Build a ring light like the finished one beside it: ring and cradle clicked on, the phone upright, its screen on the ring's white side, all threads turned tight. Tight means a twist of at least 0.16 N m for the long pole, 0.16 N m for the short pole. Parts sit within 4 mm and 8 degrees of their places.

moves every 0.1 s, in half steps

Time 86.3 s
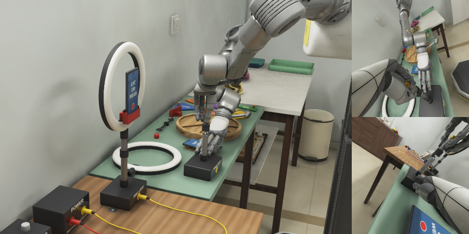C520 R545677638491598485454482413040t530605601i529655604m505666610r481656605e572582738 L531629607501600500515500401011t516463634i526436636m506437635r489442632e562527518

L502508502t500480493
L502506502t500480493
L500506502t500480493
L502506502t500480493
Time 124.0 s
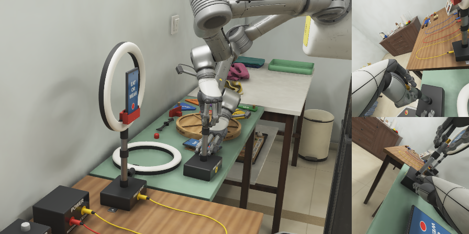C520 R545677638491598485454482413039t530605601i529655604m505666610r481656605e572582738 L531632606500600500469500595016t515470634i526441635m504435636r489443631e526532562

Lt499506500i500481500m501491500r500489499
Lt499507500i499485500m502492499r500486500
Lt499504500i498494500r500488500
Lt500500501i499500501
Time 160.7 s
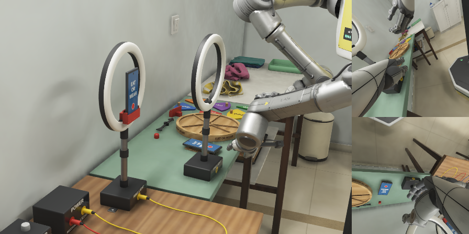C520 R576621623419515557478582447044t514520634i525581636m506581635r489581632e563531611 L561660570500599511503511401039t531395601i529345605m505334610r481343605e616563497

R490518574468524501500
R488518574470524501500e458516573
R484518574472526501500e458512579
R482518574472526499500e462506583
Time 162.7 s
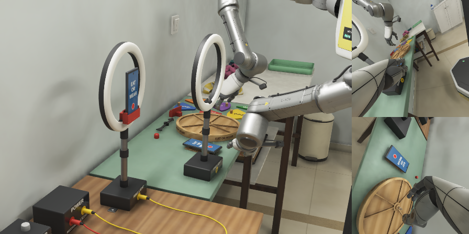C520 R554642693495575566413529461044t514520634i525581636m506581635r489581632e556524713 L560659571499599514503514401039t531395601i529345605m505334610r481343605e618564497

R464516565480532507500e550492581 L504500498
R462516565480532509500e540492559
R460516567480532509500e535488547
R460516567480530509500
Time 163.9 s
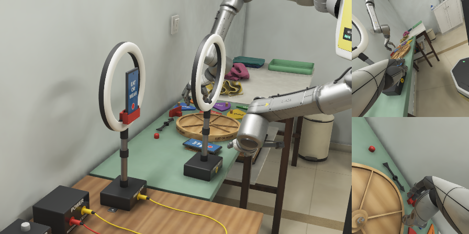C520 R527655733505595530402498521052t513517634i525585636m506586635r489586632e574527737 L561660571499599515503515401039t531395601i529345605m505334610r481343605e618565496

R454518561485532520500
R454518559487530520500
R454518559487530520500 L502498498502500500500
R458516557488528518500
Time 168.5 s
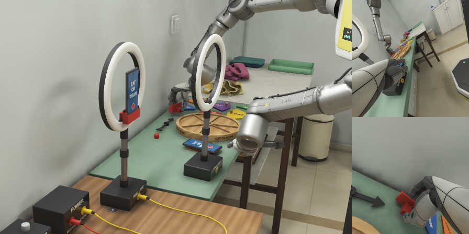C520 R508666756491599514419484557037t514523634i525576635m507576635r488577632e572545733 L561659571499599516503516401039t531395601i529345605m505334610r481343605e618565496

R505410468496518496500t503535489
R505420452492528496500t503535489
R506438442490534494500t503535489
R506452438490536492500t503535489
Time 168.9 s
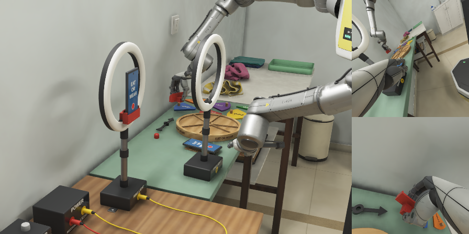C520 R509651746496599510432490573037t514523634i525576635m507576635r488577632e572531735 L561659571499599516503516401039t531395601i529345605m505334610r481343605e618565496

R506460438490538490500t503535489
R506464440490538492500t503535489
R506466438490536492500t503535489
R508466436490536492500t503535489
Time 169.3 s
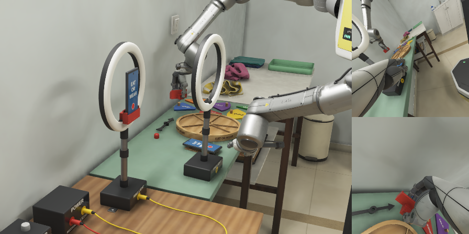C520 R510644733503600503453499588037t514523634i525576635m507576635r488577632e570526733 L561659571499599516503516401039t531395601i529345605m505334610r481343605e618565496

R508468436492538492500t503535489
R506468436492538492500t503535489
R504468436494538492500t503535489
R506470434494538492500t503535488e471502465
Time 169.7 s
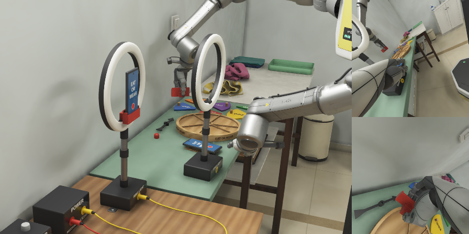C520 R511638720508600497479505598037t514523634i525576635m507576635r488577632e566525729 L561659571499599516503516401039t531395601i529345605m505334610r481343605e618565496

R506470434494538494500t503535488e471502463
R508470434496538492500t503535489
R508470434498538492500t503535489
R506470434498538492500t503535489
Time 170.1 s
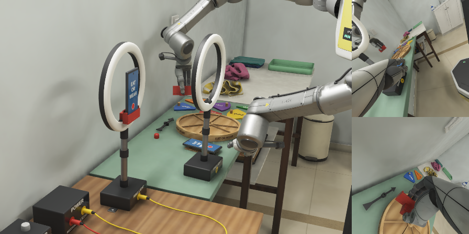C520 R512632707511599492507507600037t514523634i525576635m507576635r488577632e561525722 L561659571499599516503516401039t531395601i529345605m505334610r481343605e618565496

R506470434498538492500t503535488
R508472436498536492500t503535488
R508472436500536492500t503535488
R508472436500538492500t503535489
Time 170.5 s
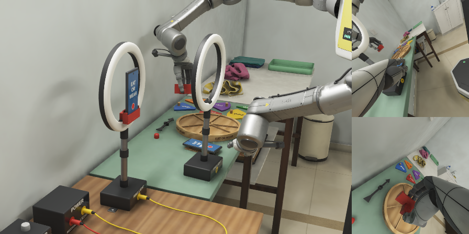C520 R513627694514598488533507594037t514523634i525576635m507576635r488577632e557527715 L561659571499599516503516401039t531395601i529345605m505334610r481343605e618565496

R506474440500534492500t503535489
R505482462500522494500t503535489
Rt503535488
Rt503535488
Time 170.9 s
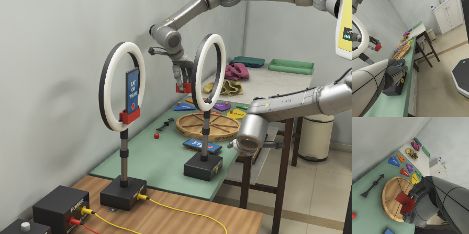C520 R513624687516598486546505589037t514523634i525576635m507576635r488577632e555528711 L561659571499599516503516401039t531395601i529345605m505334610r481343605e618565496

Rt503535488
R504496496500502500500t503535488
R505488474502514498500t503535488
R507480450502528494500t503535488
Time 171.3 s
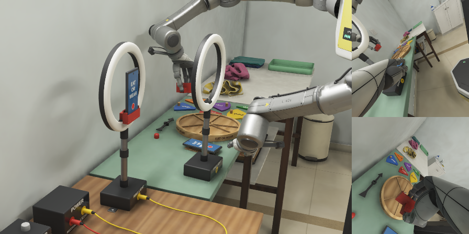C520 R513623684516598486552504586037t514523634i525576635m507577635r488577632e554529710 L561659571499599516503516401039t531395601i529345605m505334610r481343605e618565496

R508474436502536492500t503535489
R508474436502538492500t503535489
R508474438504538492500t503535488
R508474438504538492500t503535488
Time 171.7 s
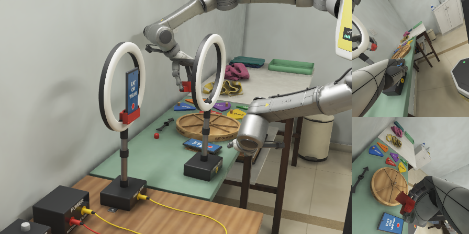C520 R514618671517597484573499568037t514523634i525576635m507577635r488577632e551531703 L561659571499599516503516401039t531395601i529345605m505334610r481343605e618565496

R508474436504536494500t503535488r501494498
R510474436502536494500t503535488m499490497
R510474434502538494500t503535488
R510476436504538494500t503535488r500495499
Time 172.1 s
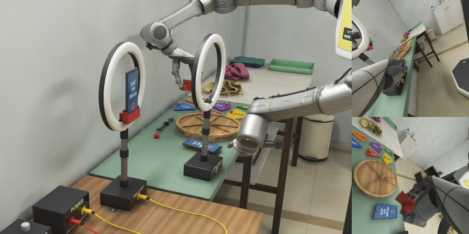C520 R515613657516597482589494546037t514523634i525576635m506577635r489577631e549534697 L561659571499599516503516401039t531395601i529345605m505334610r481343605e618565496

R510476434504536494500t503535488
R508476434506536494500t503535488
R508476434506538496500t503535488
R510476434506538496500t503535488
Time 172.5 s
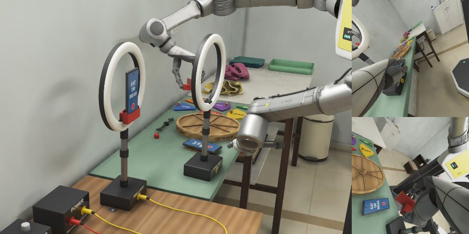C520 R516609644515597482597489520037t514523634i525576635m506577635r489577631e548536692 L561659571499599516503516401039t531395601i529345605m505334610r481343605e618565496

R512478436506538496500t503535488e495504476
R510478436506536496500t503535488e495504474
R510478436508536496500t503535488e497502474
R512480436508538496500t502535488
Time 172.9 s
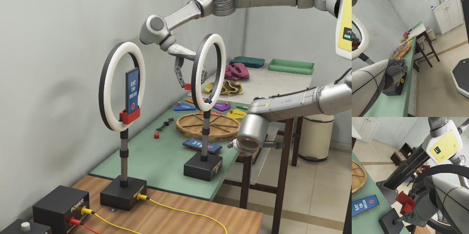C520 R517604630513598484599485493037t514523634i525576635m506577635r489577631e547536688 L561659571499599516503516401039t531395601i529345605m505334610r481343605e618565496

R514480434508538498500t502535488
R518482434508536498500t502535488m500490497
R528482429508536496500t502535488
R538486425506534496500t502535488
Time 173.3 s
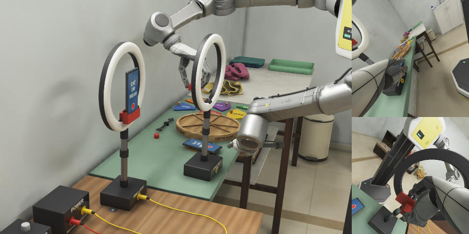C520 R521601616512598488593484466037t514523634i525576635m506577635r489577631e547535686 L561659571499599516503516401039t531395601i529345605m505334610r481343605e618565496

R554494435504526498500t502535488
R563502450502514500500t502535488
R561506468t502535488
R547506479t502535488
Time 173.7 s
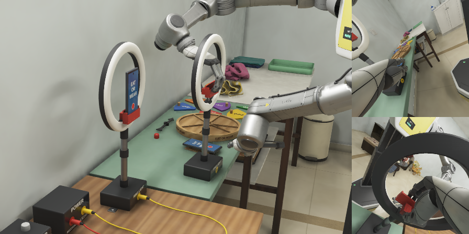C520 R533602606511599489589485457037t514523634i525576635m506577635r489577631e547535688 L561659571499599516503516401039t531395601i529345605m505334610r481343605e618565496

R528504491t502535488
Rt502535488
Rt502535488
Rt502535488
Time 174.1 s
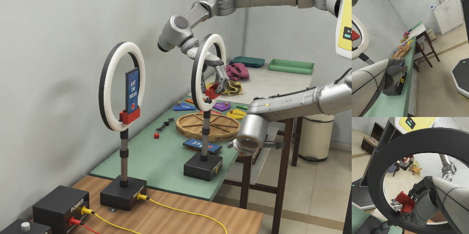C520 R535603606511599488589485458037t514523634i525576635m506577635r489577631e547536689 L561659571499599516503516401039t531395601i529345605m505334610r481343605e618565496

Rt502535488
Rt502535488
R502498498500500502500t502535488
R502500498502500506500t502535488
R502504498502500506500t502535488
R502506500t502535488
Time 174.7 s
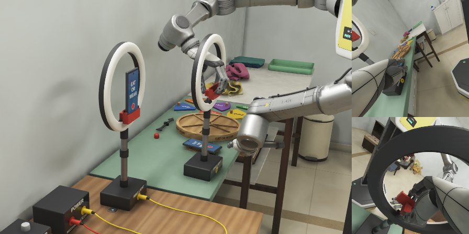C520 R534603605509599489590487458037t514523634i525576635m506577635r489577631e547535689 L561659571499599516503516401039t531395601i529345605m505334610r481343605e618565496

R502508500t502535488
R502508500t502535488
R504506500t502535488
R504506500t502535488
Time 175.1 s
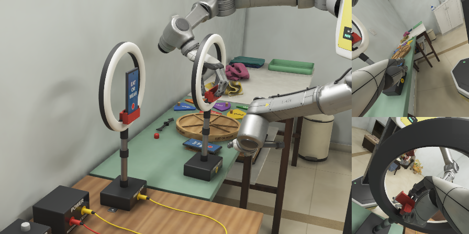C520 R534605605508599489590488458037t514523634i525576635m506577635r489577631e547536688 L561659571499599516503516401039t531395601i529345605m505334610r481343605e618565496

R504506500t502535488
R504498500t502535488
Rt502535488
Rt502535488
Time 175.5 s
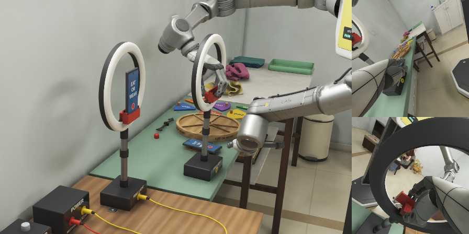C520 R534605605508599489590488458037t514523634i525576635m506577635r489577631e547536688 L561659571499599516503516401039t531395601i529345605m505334610r481343605e618565496

Rt502535488
Rt502535488
Rt502535488
Rt502535488
R504496500t502535488
R504494500t502535488
R504490498t502535488
R506490496t502535488
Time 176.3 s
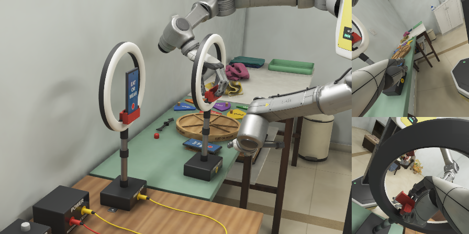C520 R534604605508599489590488458037t514523634i525576635m506577635r489577631e547536688 L561659571499599516503516401039t531395601i529345605m505334610r481343605e618565496

Rt502535488
Rt502535488
R502502500t502535488
R504506500t502535488
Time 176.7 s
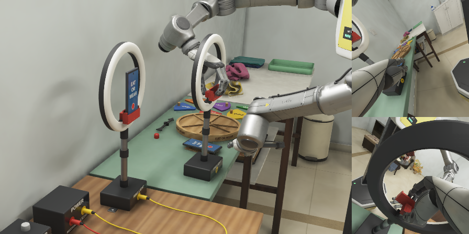C520 R535604605508599489590488458037t514523634i525576635m506577635r489577631e547536688 L561659571499599516503516401039t531395601i529345605m505334610r481343605e618565496

R504506500t502535488
R504504500t502535488
R502506500t502535488
R502510500t502535488
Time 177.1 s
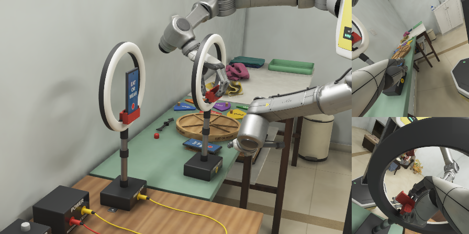C520 R535605605508599489590488458037t514523634i525576635m506577635r489577631e547536688 L561659571499599516503516401039t531395601i529345605m505334610r481343605e618565496

R502498500t502534488
Rt502534488
Rt502535488
Rt502535488
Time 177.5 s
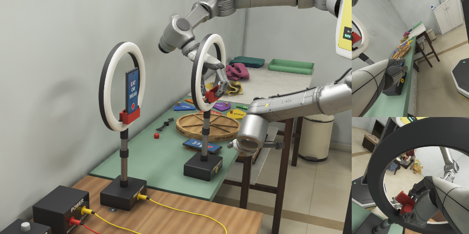C520 R535605605508599489590488458037t514523634i525576635m506577635r489577631e547536688 L561659571499599516503516401039t531395601i529345605m505334610r481343605e618565496

Rt502534488
Rt502534488
Rt502535488
Rt502535488
R504496500t502535489
R502494500t502534489
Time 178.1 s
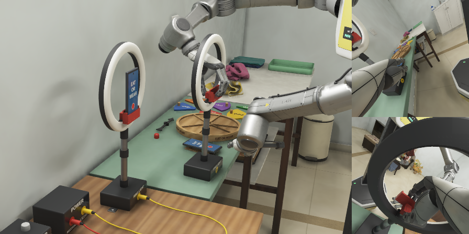C520 R535605605508599489590488458037t514523634i525576635m506577635r489577631e547536688 L561659571499599516503516401039t531395601i529345605m505334610r481343605e618565496

R500494504500498500500t502535488
R498494506t502535488
R498498504t502535488
Rt502535488
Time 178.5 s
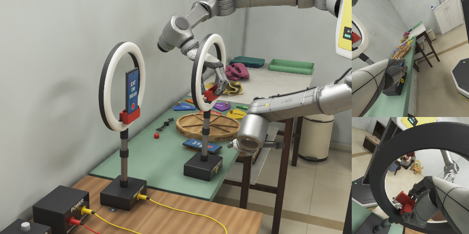C520 R534604606509599489590487458037t514523634i525576635m506577635r489577631e547536688 L561659571499599516503516401039t531395601i529345605m505334610r481343605e618565496

R502504500t502535488
R504504500t502535488
R504506500t502535488
R502506500t502535488
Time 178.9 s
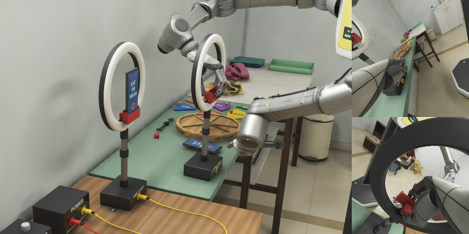C520 R534606606509599489590487458037t514523634i525576635m506577635r489577631e547537688 L561659571499599516503516401039t531395601i529345605m505334610r481343605e618565496

R502506500t502535488
R502504500t502535489
R504504500t502535489
R504504500t502535488
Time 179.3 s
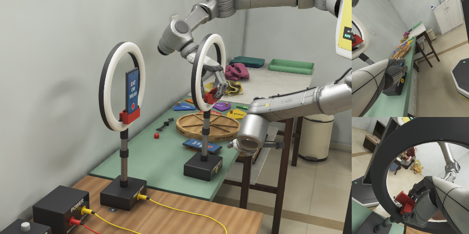C520 R534607606509599489590487458037t514523634i525576635m506577635r489577631e547537688 L561659571499599516503516401039t531395601i529345605m505334610r481343605e618565496

R502506500t502535488
R502506500t502535488
Rt502534489
R502498500t502534489
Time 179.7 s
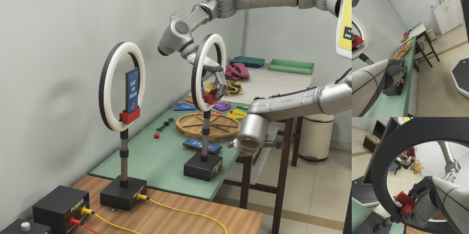C520 R534607605509599489590488458037t514523634i525576635m506577635r489577631e547538687 L561659571499599516503516401039t531395601i529345605m505334610r481343605e618565496

Rt502535489
Rt502535488
Rt502534488
Rt502534489
Rt502535489
R502500502t502535489
R504504502t502535488
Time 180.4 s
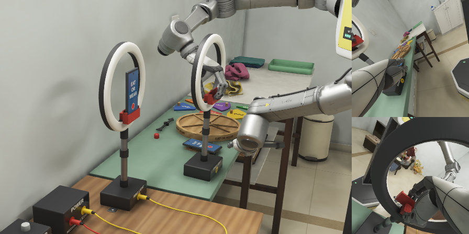C520 R534607606509599489590487458037t514523634i525576635m506577635r489577631e547538687 L561659571499599516503516401039t531395601i529345605m505334610r481343605e618565496

R504508500t502535488
R502512500t502534489
R502514502t502534489
R502516502t502534489
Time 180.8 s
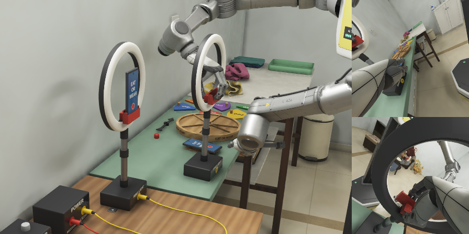C520 R534607605508599488590487458037t514523634i525576635m506577635r489577631e547538687 L561659571499599516503516401039t531395601i529345605m505334610r481343605e618565496

Rt502534489
R502516502t503534489
Rt503534489
Rt503534489
Rt503534489
R502518502t503534489
R502520502t503534489
R502522502t503534489
R502524502t503534489
Rt503534489
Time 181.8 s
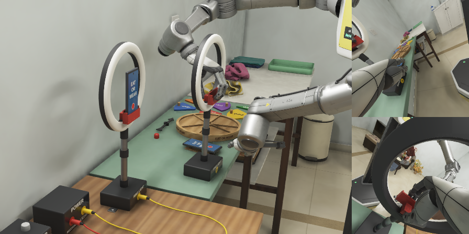C520 R534608605508599488590488458037t514524634i525576635m506577635r489578631e547538687 L561659571499599516503516401039t531395601i529345605m505334610r481343605e618565497

Rt503534489
Rt503534489
Rt503534489
Rt503534489
R502518502t503534489
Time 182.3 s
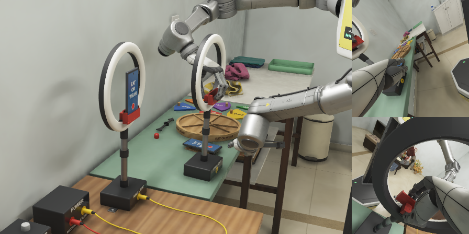C520 R534608605508599488590487459037t514524634i525576635m506577635r489578631e547539687 L561659571499599516503516401039t531395601i529345605m505334610r481343605e618565497

R502512502t503534489
R502506502t503534489
R502502502t503534489
R504498502t502519496i499489498m500494499r500497499
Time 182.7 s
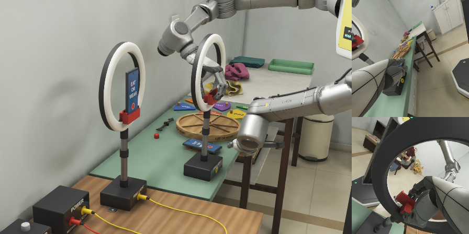C520 R534608606509599489590487459037t514524634i525576635m506577635r489578631e547538687 L561659571499599516503516401039t531395601i529345605m505334610r481343605e618565496

Rt500502500i500499500m500499500r500499500
Rt500499500i500501500m500501500r500501500
hold
R502500500i500501500m500501500r500501500
Rt500500499i500501500m500501500r500501500
Rt499496500i500504500m500505500r500504500
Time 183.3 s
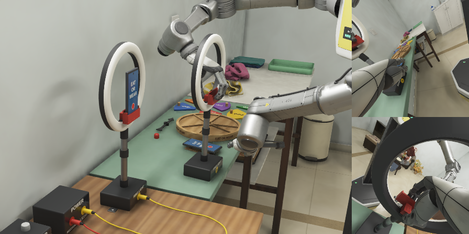C520 R534608606509599489590487458042t514521634i525579636m507579635r489579631e547538687 L561659571499599516503516401039t531395601i529345605m505334610r481343605e618565496

Rt499493500i500508500m500508500r500507500
Ri500506500m500506500
Rt500498500m500502500
hold
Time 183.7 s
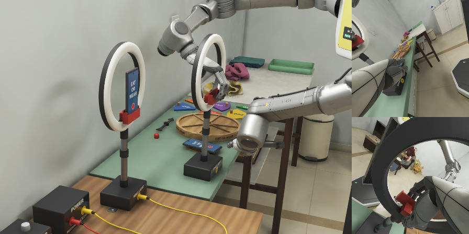C520 R534608606509599489590488458054t513516634i525586636m507586635r489586631e547538688 L561659571499599516503516401039t531395601i529345605m505334610r481343605e618565496

hold
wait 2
R498482502496500492500
R492466506492500484500
R480452511489500476500
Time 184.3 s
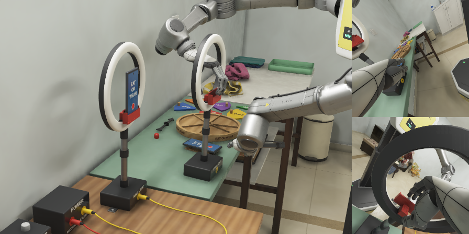C520 R533603606516598485589479459054t513516634i525586636m507586635r489586631e547538687 L561659571499599516503516401039t531395601i529345605m505334610r481343605e618565496

R465448519487500472500
R441458532489502478500
R427478548492502492500
R432498570492508508500
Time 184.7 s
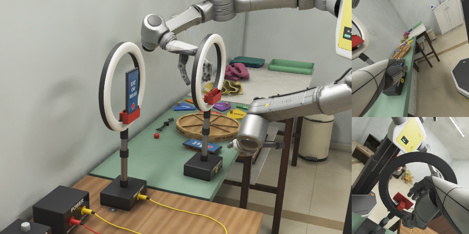C520 R520596614527593477585465460054t513516634i525586636m507586635r489586631e547540684 L561659571499599516503516401039t531395601i529345605m505334610r481343605e618565496

R452516589492514518500
R473526603489520524500
R487530604485522528500
R495532600485524528500
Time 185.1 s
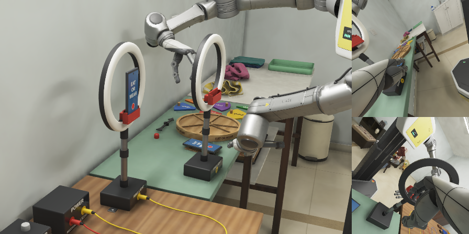C520 R513602634507594466584476451054t513516634i525586636m507586635r489586631e553540703 L561659571499599516503516401039t531395601i529345605m505334610r481343605e618565496

R502536592485526526500
R508538578485528522500
R514540564486530518500
R521542553486532512500
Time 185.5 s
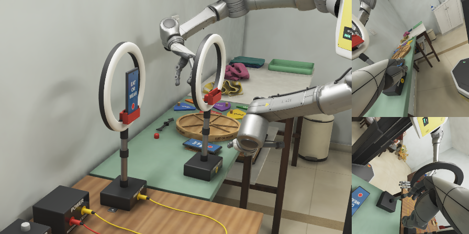C520 R514610649486590458575482436054t513516634i525586636m507586635r489586631e565541726 L561659571499599516503516401039t531395601i529345605m505334610r481343605e618565496

R527542541486532508500e554516561
R529542529484534504500
R532542519484536502500
R534544509486536500500
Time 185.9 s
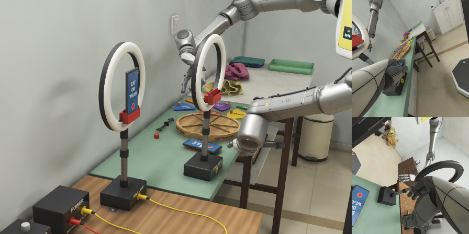C520 R519619655473584454557476422054t513516634i525586636m507586635r489586631e578545739 L561659571499599516503516401039t531395601i529345605m505334610r481343605e618565496

R536542501486534496500t500499501i500501500m500501500r500501500
R538540497486534494500t499496501i500505500m500505500r500505500
R538540493486534494500t499492500i500508500m500508500r500508500
R538540491486536492500t498490500i500510500m500510500r500510500
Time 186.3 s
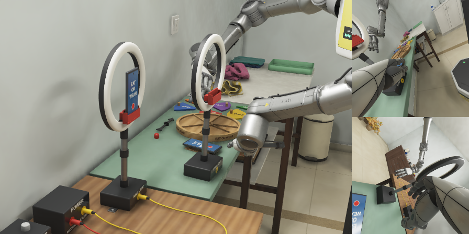C520 R525628654465582454536466413066t512510634i525592636m507592636r489593632e589552745 L561659571499599516503516401039t531395601i529345605m505334610r481343605e618565496

R536540489488536492500t498489500i500510500m500511500r500511500
R534542489490536490500t498489500i500510500m500511500r500511500
R530542491492534488500i500507500
R528542493496534486500
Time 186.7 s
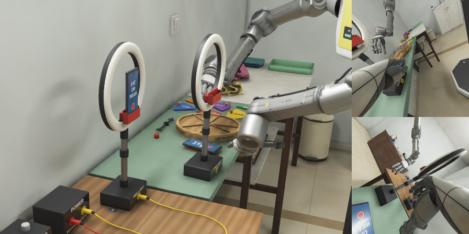C520 R531636653461582457513459410089t510498634i525603636m507604636r489604632e600563748 L561659571499599516503516401039t531395601i529345605m505334610r481343605e618565497

R524542495500534484500
R520542497504532482500
R514540496507530480500
R506538498511528478500
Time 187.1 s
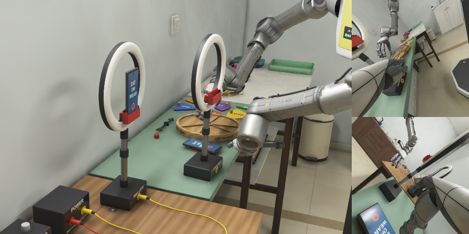C520 R535646653465589470483462409091t510497634i525604636m507604636r489605632e607571748 L561659571499599516503516401039t531395601i529345605m505334610r481343605e618565497

R500536500513526474500
R494534502515522474500
R492532504517518472500
R490530506519518472500
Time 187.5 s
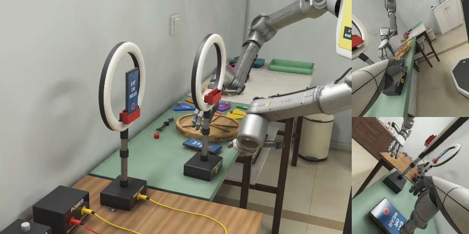C520 R534654654479597484463477410091t510497634i525604636m507605636r489605632e600569745 L561659571499599516503516401039t531395601i529345605m505334610r481343605e618565497

R488530508519518472500
R492528506517516474500
R492524506517514478500
R494518504512510484500
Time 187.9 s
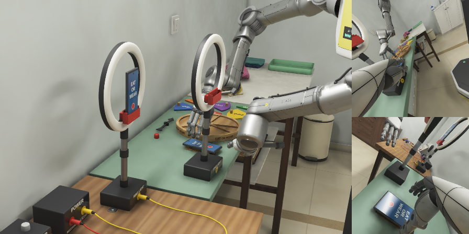C520 R532660656494600496451493413091t510497634i525604636m507605636r489605632e587562740 L561659571499599516503516401039t531395601i529345605m505334610r481343605e618565497

R496512502508508488500
hold
R502498498502502498500
hold
